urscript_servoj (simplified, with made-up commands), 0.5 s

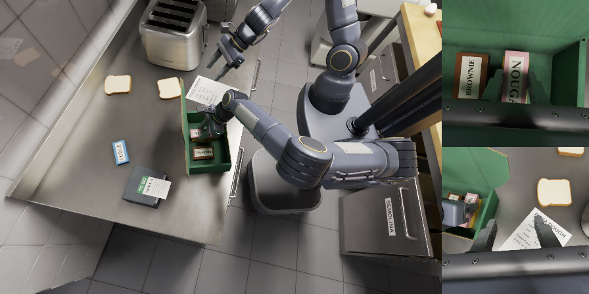R joints 47 32 57 113 99 -26 37, 546 -200 189, 63 24 -74, 36 -93 0, 58. L joints -1 70 39 85 80 -58 88, 595 -18 46, 50 3 -87, 5 -100 0, 37. Torso joints 577. Base. Camera 597 381 783, -9 -41 -91, -100 6 7
right: servoj([0.8287, 0.5591, 1.0006, 1.9774, 1.7308, -0.4484, 0.6506])
right: rq_move(120)
left: servoj([-0.0104, 1.2219, 0.6839, 1.4906, 1.3915, -1.0166, 1.5321])
left: rq_move(170)
set_torso([0.577])
set_base([0.000, 0.000, 0.0000])

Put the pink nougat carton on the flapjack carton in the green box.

right: servoj([0.8284, 0.5600, 1.0005, 1.9767, 1.7309, -0.4488, 0.6502])
left: servoj([-0.0092, 1.2377, 0.6724, 1.4875, 1.3765, -1.0061, 1.5439])
left: rq_move(142)
set_base([0.000, 0.000, 0.0001])
